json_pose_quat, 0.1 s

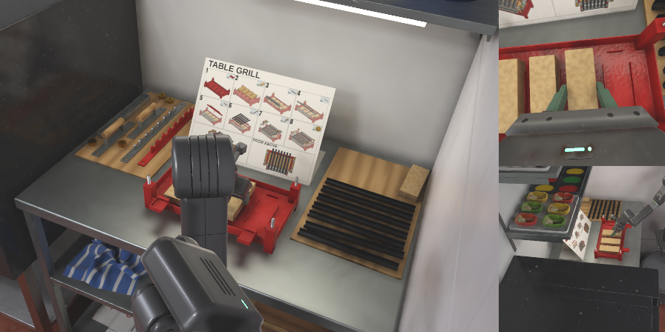R 565 30 59, 48 -13 -87, -26 -97 0, 55. Base. Camera -440 -106 982, 78 8 -62, 15 -99 6
{"arm": {"position": [0.565, 0.030, 0.059], "rotation": [0.036, 0.958, -0.126, 0.256], "gripper": 0.055}, "base": [0.000, 0.000, 0.000]}

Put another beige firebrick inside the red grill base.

{"arm": {"position": [0.564, 0.031, 0.060], "rotation": [0.035, 0.957, -0.127, 0.259], "gripper": 0.044}}
